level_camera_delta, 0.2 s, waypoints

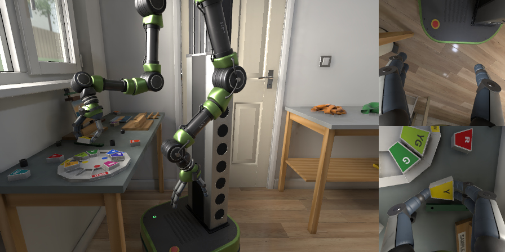R -450 282 860, -26 95 -19, -97 -26 4, 42, tips 0 -30 145, 12 29 147, -12 29 146. L 2 510 742, 0 100 0, 90 0 44, 126, tips 0 75 145, 12 -74 147, -12 -74 147. Base. Camera 1089, 0 26 96, 100 1 0

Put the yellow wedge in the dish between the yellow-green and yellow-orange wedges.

R515500376512499481486t500508498i500493498m500493499 L500500500 B500500500
